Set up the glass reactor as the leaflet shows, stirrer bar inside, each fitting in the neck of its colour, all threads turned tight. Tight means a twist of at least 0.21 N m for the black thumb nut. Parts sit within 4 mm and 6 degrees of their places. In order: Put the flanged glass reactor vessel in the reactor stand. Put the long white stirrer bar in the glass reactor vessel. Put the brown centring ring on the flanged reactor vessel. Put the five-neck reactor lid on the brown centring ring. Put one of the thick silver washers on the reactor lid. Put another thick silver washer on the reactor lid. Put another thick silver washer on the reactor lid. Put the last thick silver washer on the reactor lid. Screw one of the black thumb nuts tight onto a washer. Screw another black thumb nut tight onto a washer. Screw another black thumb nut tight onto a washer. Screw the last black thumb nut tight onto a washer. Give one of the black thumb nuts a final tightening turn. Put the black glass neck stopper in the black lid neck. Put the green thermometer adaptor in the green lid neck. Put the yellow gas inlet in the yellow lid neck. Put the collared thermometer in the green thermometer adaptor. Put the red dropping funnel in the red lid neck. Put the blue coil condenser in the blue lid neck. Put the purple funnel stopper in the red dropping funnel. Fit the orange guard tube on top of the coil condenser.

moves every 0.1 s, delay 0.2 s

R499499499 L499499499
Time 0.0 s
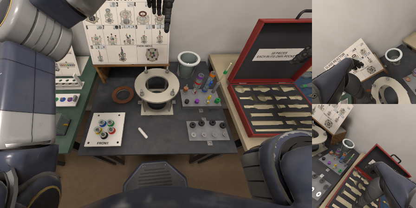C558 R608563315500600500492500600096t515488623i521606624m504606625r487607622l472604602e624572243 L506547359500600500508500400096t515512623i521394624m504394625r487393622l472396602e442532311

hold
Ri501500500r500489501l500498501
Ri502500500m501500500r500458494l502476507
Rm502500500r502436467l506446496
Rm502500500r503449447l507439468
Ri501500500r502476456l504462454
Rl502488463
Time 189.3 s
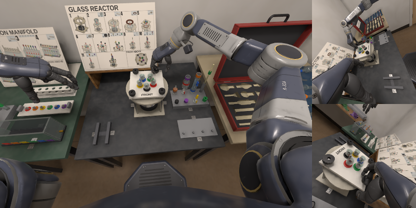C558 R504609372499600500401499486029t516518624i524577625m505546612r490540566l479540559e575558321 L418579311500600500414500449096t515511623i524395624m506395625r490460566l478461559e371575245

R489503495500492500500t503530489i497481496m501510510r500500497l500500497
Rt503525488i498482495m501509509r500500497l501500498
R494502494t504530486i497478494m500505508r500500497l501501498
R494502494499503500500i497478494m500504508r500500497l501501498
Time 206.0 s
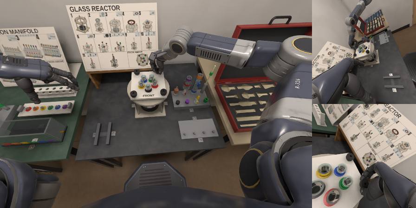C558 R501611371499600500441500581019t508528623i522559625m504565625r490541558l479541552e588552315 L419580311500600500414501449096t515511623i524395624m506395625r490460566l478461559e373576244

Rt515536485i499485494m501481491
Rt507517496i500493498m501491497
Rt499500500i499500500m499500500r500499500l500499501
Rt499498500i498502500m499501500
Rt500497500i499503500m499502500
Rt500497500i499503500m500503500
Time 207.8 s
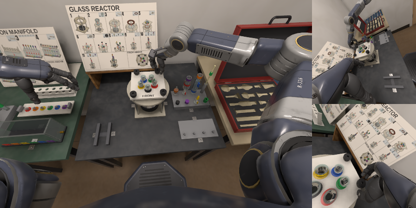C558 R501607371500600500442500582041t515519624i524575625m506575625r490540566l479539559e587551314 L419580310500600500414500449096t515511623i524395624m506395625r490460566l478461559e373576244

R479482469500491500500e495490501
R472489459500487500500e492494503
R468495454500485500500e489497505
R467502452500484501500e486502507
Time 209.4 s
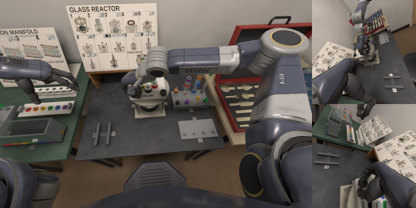C558 R474611333500600500414500550031t515524624i524570625m506569625r490540566l479539559e575551320 L419581311500600500414500449096t515511623i524395624m506395625r490460566l478461559e373576244

Rt500503500m500499500
Rt500503500i500495500m500501499
Rt500504500i500500499
Ri500501500
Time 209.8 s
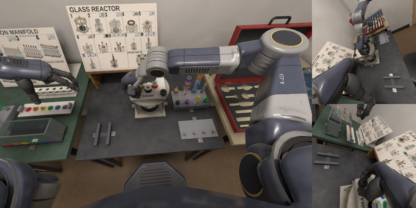C558 R474611333500600500414500550025t515527624i524566626m506568625r490540566l479539559e576551320 L419581311500600500414500449096t515511623i524395624m506395625r490460566l478461559e373576244

Rt500507498i499495499m500496499r500500499
Rt501515496i499489498m500491498r500500497l500501498
Rt501518495i498487497m500490497l501500497
R501500499500512500500t502521493i498486496m499489496r500500497l501501497e496508502
R501500499500529500500t502526490i498485495m499488495r500500497l501501497e485507505
R502499500500539500500t504527489i498485495m499486495r500500497
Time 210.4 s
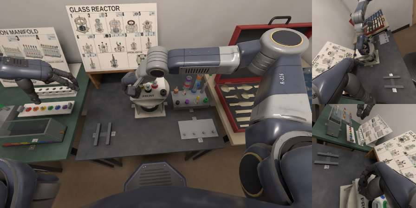C558 R474611333500600499417500556021t514530624i524564625m506567625r490540563l479539557e575551320 L419580311500600500414500449096t515511623i524395624m506395625r490460566l478461559e373576244

R502499501501541500500t508531487i497483494m500484493r500500497l500500498
R502499501501539499500t511533485i495482493m499482492r500500497l500500498
R503499502500536499500t515535483i495482493m499480491l500500498e464495505
R504499502500531499500t519535483r500501498l500501498
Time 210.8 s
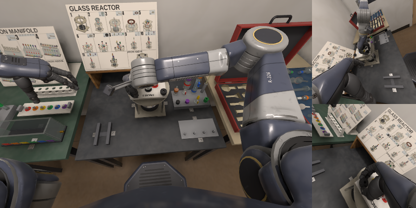C558 R474610333499600500462500592017t504532622i526561625m507567625r491540560l479540554e562551323 L419580311500600500414501449096t515511623i524395624m506395625r490460566l478461559e373575244

R504499500500526499500t521535483i496482492r499501498
R504498500500518499500t524535483m498480491l500501499
Rt526535482r499501499l500501499
hold
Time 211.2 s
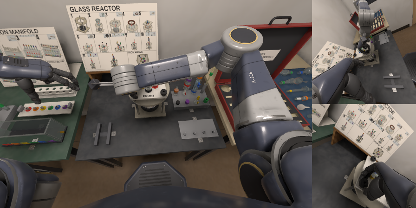C558 R474611333499600500496500600015t501533621i525560624m507567625r490541557l479541552e553551324 L419581311500600500414500449096t515511623i524395624m506395625r490460566l478461559e374576244

R503498499t527535482i494481492m500483492r500502499
Rt521532485i494480492m501486493r500501499
Rt512515496i497491497m500493497
Rt499500500i501499500m499500500r500499500
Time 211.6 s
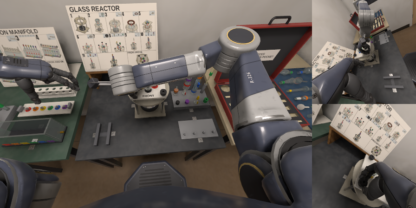C558 R474611333499600500498500600014t504534622i526563625m505563624r490542556l478542551e551551324 L419580311500600500414500449096t515511623i524395624m506395625r490460566l478461559e373576244

Rt500498500i500501500m499502500
Rt500498500i500503500m500503500
R502499499500501500500t501497500i500504500m500504500
Rt505488501i499509500m500510501r500500503l500499501
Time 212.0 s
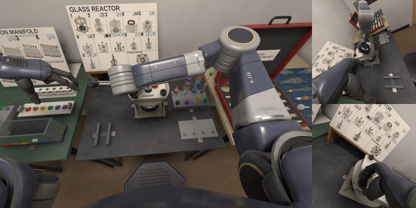C558 R474611333500600500499500600018t502531622i527564625m505565624r490541556l478542551e551551324 L419581311500600500414500449096t515511623i524395624m506395625r490460566l478461559e373576244

Rt509487502i498510500m501508501r500499504l501498505
Rt509491502i497507500m501504501r500501505l500499504
Rt507497501i498502500m501501500r500499505l500499503
Rr500499504l500500502
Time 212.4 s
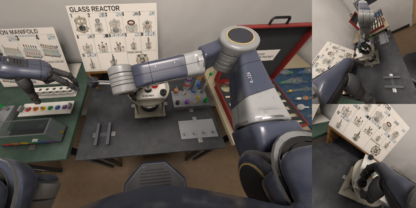C558 R474611334500600500500500600040t510519624i525575625m505574625r490541560l479540555e551551324 L419580311500600500414500449096t515511623i524395624m506395625r490460566l478461559e373576244

Rt502500500i499499500r500498503
Rr500500502l500500502
R501494499t501500500r500500502
R501486499t501501500i500498500m500499500l501499503
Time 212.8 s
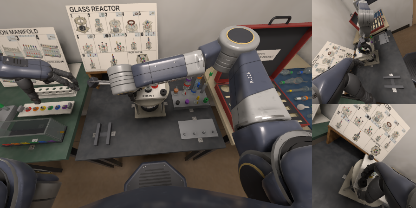C558 R474611333500600500500500600040t514519624i524574625m506574625r490540564l478540557e551551324 L419580311500600500414500449096t515511623i524395624m506395625r490460566l478461559e373576244

R504477500t501506500i500497500m500498500e504486498
R510470501500499500500t501500500i500499500m501500500
R522471505500497500500t501507499i500496499m500497499
R536477508500497500500t502521495i499489498m500489497r500501498l500501498
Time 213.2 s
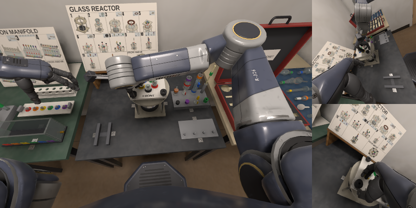C558 R476601334500600500499500600035t515522624i524572625m506573625r490540566l479539560e553546323 L419580311500600500414500449096t515511623i524395624m506395625r490460566l478461559e373576244

R548488511500496500500t500499500i500500501m500500501r500501500l500501500e555496490
R556499514500495500500t499495501i500503501m500501501e563501483
R558510514500494500500r500500501l500500501e564510477
R557520514500494500500e563516471
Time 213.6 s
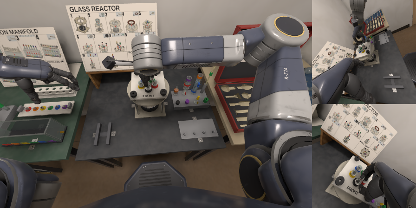C558 R492596338500600500494500600023t516530623i523567625m506569624r490541565l479540559e569544321 L419580311500600500414501449096t515511623i524395624m506395625r490460566l478461559e373576244

R552529513500494500500e556520468
R547535511500494500500e547524467
R540541509500495500500e536526470
R532546507500495500500e526527475 Le500501501
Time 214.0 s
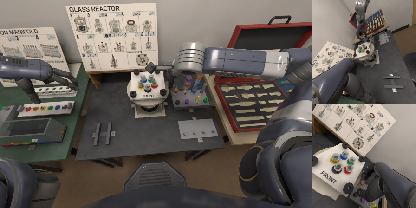C558 R519608345500600500483500599033t515523624i523571626m506571625r490541566l479540559e601553304 L419580311500600500414501449096t515511623i524395624m506395625r490460566l478461559e373576244

R524548505500496500500e518527480
R517547504500496500500e510526486
R510542502501497500500e503524492
R505534500501498500500
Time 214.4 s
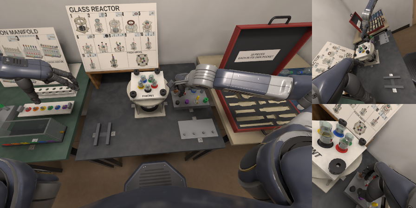C558 R529627348500600499477500597033t515523624i523571625m506571625r490541566l479540559e609562297 L419580311500600500414500449096t515511623i524395624m506395625r490460566l478461559e373576244

R502522499
R501512499
R501506499500500500500
R501503499
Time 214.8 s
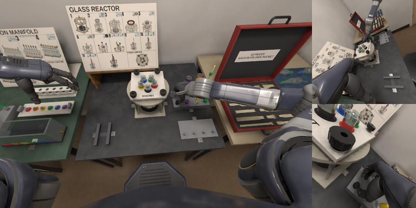C558 R531640348500600500474500597033t515523624i523571625m506571625r490541566l479540559e610571294 L419580311500600500414500449096t515511623i524395624m506395625r490460566l478461559e373576244

hold
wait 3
R500500500
R499500500
hold
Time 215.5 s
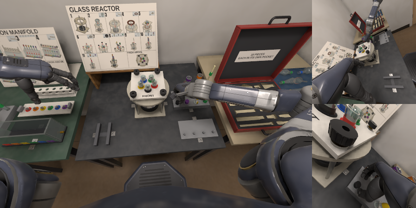C558 R531642348500600500474500597033t515523624i523571625m506571625r490541566l479540559e610572293 L419580311500600500414500449096t515511623i524395624m506395625r490460566l478461559e373576244

hold
R500508499
R500516498i500499500
R501518498t500505500i500497500m500498500r500500499
